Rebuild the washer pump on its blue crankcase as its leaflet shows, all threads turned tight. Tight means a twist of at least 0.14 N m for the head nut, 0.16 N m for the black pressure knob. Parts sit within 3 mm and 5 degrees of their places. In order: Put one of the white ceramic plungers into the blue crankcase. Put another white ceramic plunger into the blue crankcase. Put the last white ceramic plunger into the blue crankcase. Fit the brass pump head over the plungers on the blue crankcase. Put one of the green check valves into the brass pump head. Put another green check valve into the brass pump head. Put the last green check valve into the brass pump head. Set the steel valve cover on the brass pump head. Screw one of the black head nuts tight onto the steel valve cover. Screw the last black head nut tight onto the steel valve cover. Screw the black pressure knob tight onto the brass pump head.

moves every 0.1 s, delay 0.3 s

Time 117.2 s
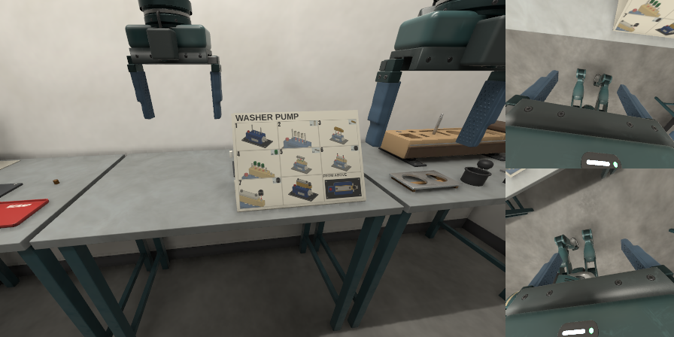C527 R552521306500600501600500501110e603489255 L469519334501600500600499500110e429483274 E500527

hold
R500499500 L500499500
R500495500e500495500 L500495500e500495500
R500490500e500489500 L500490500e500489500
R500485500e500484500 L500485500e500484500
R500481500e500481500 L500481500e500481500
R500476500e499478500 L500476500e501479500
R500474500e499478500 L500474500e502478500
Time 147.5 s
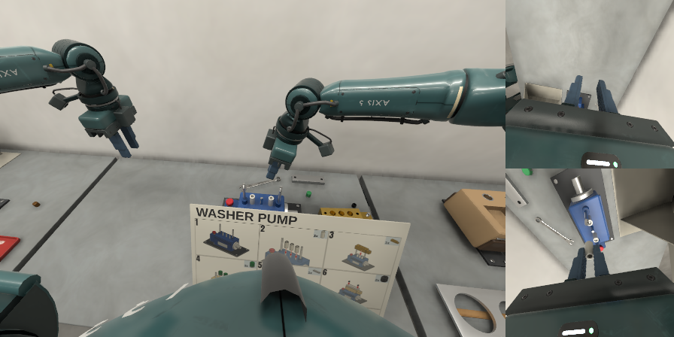C545 R509594335477597504482500402014e586525296 L419582347500600500512500599028e381520282 E506545

hold
R500501500
hold
hold
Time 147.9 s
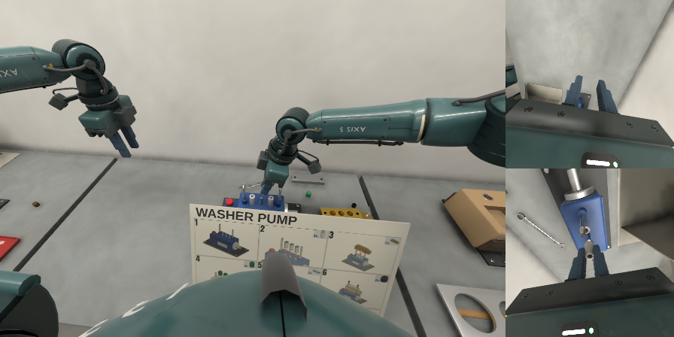C545 R507607334476597502490499401014e583533298 L419582347500600500512500599028e381520282 E506545

R496504500
R492508500
R494511500
R498512500
R500517500
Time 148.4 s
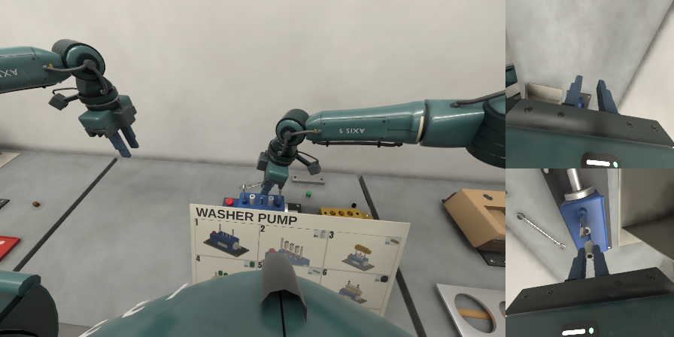C545 R506608334476597502489500401014e583533298 L419582347500600500512500599028e381520282 E506545

R500521500
R500520499
R500515500e497506501
R500508500e497501501
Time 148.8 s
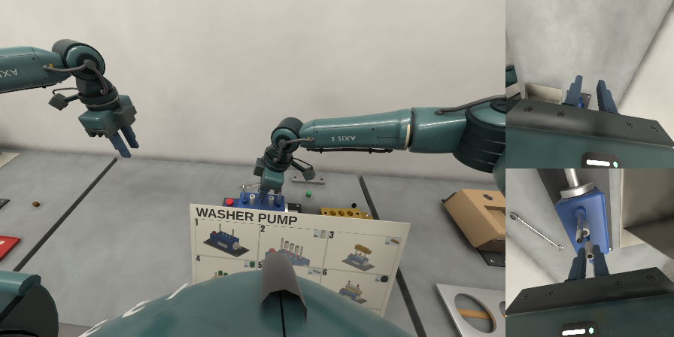C545 R505614334476597502489500401014e581536299 L419582347500600500512500599028e381520282 E506545

hold
hold
hold
R500502499500500500540
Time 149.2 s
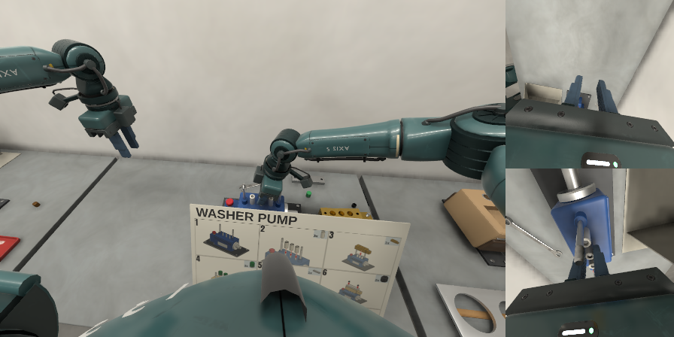C545 R505620334476597502489500401014e580539300 L419582347500600500512500599028e381520282 E506545

R500502499500500500540
R500501500500500500538
hold
hold
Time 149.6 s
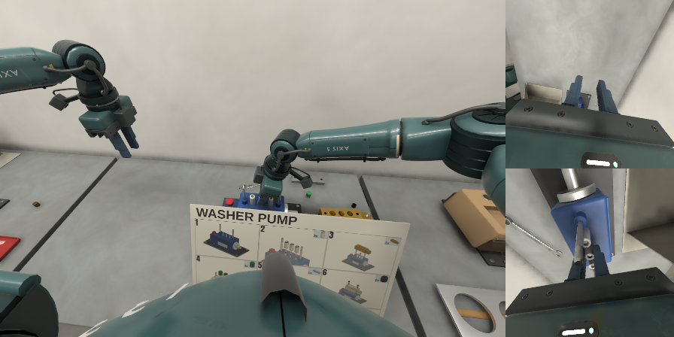C545 R505620334476597502489500401019e580539300 L419582347500600500512500599028e381520282 E506545

hold
hold
hold
R503498500
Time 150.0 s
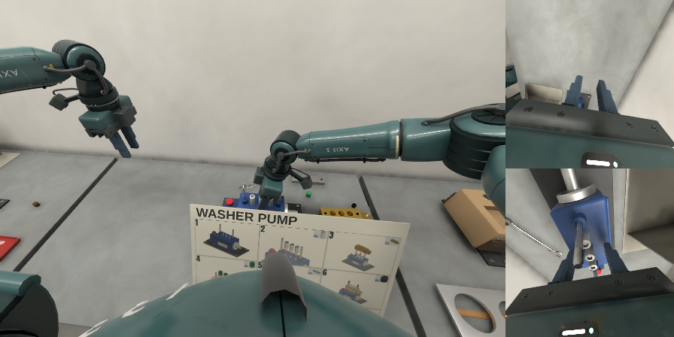C545 R505621334476597502489500401055e580539300 L419582347500600500512500599028e381520282 E506545

R509495500500500499500
R523493500500499498500
R541494500500499496500
R557497499499498494500
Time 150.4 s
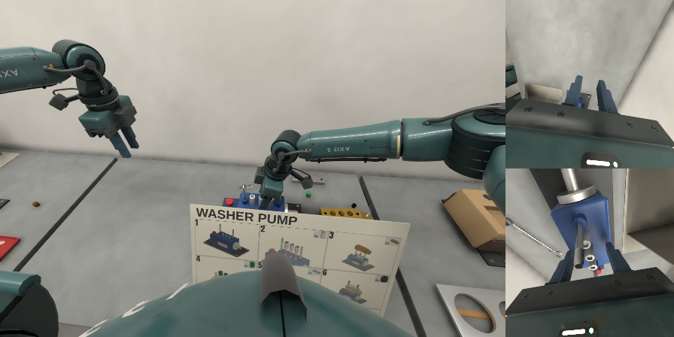C545 R506620334476597502489500401057e581538299 L419582347500600500512500599028e381520282 E506545

R567499499499498493500
R572500499499498493500
R572501498499498493500e536492476
R572502498499497493500e532494476
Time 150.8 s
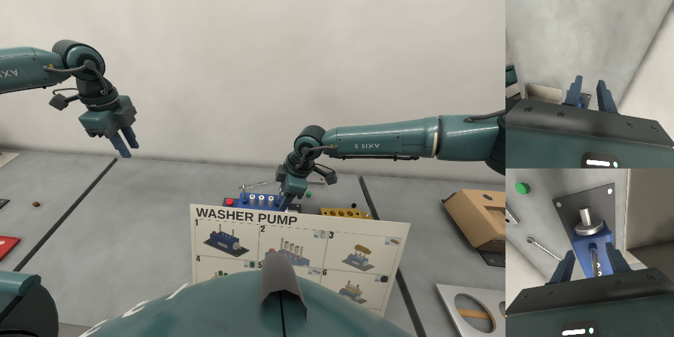C545 R524618334482598502491500400057e590536295 L419582347500600500512500599028e381520282 E506545

R572504499499497492500e529497476
R565512499500498492500e522500480
R552525499500498494500
R533529500500499496500
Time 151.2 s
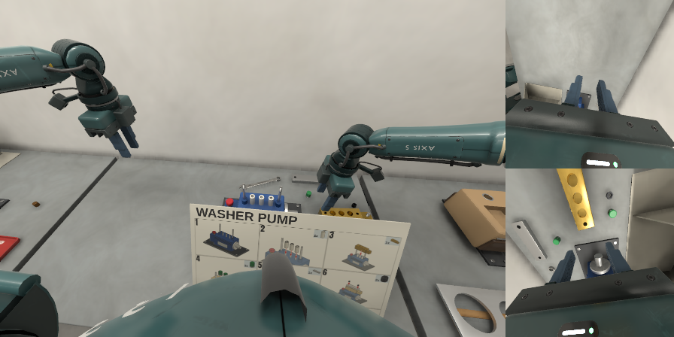C545 R555618333492600500495500400057e606533285 L419582347500600500512500599028e381521282 E506545

R515525500
R503517500
hold
hold
